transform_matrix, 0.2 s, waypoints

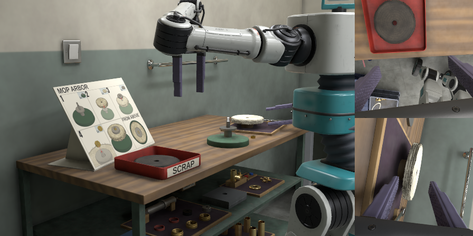R 677 -258 886, 64 75 -16, 10 13 99, 58. L 320 371 1075, 0 0 -100, 50 -87 0, 128. Base. Camera -886 1053 1227, 87 -46 -17, -47 -88 -1
right matrix: -0.758 0.103 0.644 0.677 0.652 0.126 0.747 -0.258 -0.004 0.987 -0.162 0.886; gripper: 0.058
left matrix: 0.865 0.502 0.003 0.320 0.502 -0.865 0.004 0.371 0.004 -0.002 -1.000 1.075; gripper: 0.128
base: 0.000 0.000 0.000

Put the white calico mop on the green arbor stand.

right matrix: -0.757 0.090 0.647 0.691 0.653 0.112 0.749 -0.240 -0.005 0.990 -0.143 0.878
left matrix: 0.865 0.502 0.002 0.320 0.502 -0.865 0.003 0.371 0.003 -0.002 -1.000 1.075
